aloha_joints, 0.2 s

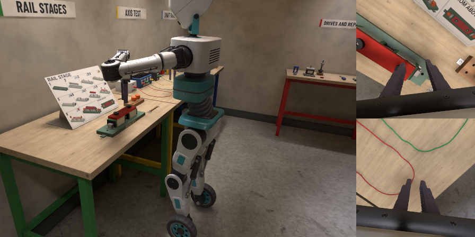R joints 97 78 -101 107 90 -86 -101, 405 -414 122, 0 0 -100, -77 -64 0, 22. L joints 74 51 -76 118 82 -96 -66, 396 208 115, -1 1 -100, 75 -66 -1, 52. Torso joints 394. Base. Camera -499 1332 588, 40 -83 -38, -89 -45 5
[1.297, 0.889, -1.332, 2.054, 1.433, -1.679, -1.148, 0.41, 1.691, 1.363, -1.764, 1.866, 1.573, -1.493, -1.759, 0.18, 0.394, 0.000, 0.000, 0.000]

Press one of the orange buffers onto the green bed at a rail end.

[1.307, 0.715, -1.344, 1.954, 1.404, -1.688, -0.993, 0.41, 1.691, 1.363, -1.764, 1.866, 1.574, -1.493, -1.760, 0.18, 0.394, 0.000, 0.000, 0.000]
